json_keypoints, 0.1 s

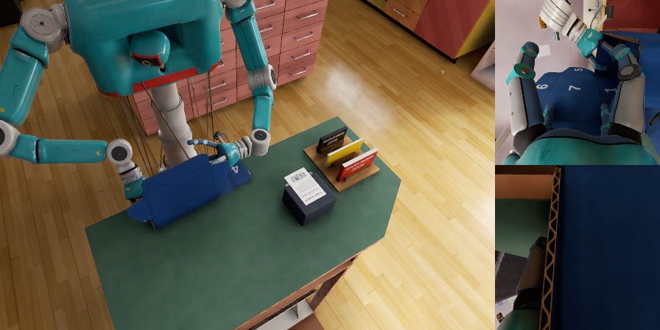R 469 -191 21, 64 7 -77, 48 75 46, 20, tips 0 -17 122, 16 0 121, 0 16 121, -18 0 122. L 420 -9 115, 7 -99 8, -70 -11 -71, 126, tips 0 69 124, 72 0 123, 0 -72 123, -72 0 123. Base. Camera 1003 -132 918, -53 26 -81, 43 90 1
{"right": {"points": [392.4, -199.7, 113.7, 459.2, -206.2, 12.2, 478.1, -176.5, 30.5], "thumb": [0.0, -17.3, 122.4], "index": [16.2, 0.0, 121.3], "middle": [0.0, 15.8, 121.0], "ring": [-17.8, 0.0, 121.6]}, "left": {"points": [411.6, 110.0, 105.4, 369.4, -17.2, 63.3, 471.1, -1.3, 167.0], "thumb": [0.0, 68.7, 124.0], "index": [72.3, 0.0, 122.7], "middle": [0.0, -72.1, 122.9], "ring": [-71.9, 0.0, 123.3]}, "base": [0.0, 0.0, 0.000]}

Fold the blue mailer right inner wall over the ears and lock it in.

{"right": {"points": [389.8, -205.0, 93.5, 464.4, -204.0, -1.3, 475.3, -185.4, 10.6], "thumb": [0.0, -13.3, 121.1], "index": [12.4, 0.0, 120.2], "middle": [0.0, 13.0, 120.1], "ring": [-13.0, 0.0, 119.7]}, "left": {"points": [412.0, 111.7, 91.4, 370.0, -15.1, 48.4, 472.3, -0.2, 150.8], "thumb": [0.0, 79.1, 119.1], "index": [72.2, 0.0, 122.8], "middle": [0.0, -72.0, 123.0], "ring": [-89.8, 0.0, 113.3]}, "base": [-0.1, 0.0, 0.000]}
